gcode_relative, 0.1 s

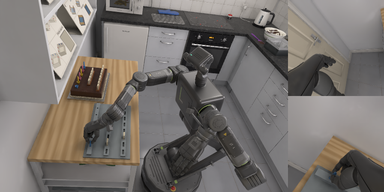R 692 115 62, 15 17 -97, 96 -25 10, 0, tips 15 36 124, 16 54 125, 6 43 72, -10 41 64, -22 39 58. L 343 433 258, 0 -1 -100, -91 -42 0, 96, tips 15 12 123, 21 -106 124, 4 -106 125, -13 -107 122, -28 -104 102. Base. Camera 726 831 999, -30 -71 -64, -95 28 12

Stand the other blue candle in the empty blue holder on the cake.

T1 G91 G1 X-0.3 Y-0.3 Z0.6
T1 M100 (middle) -0.7 0.2 -1.6
T1 M100 (ring) 0.0 0.0 -1.3
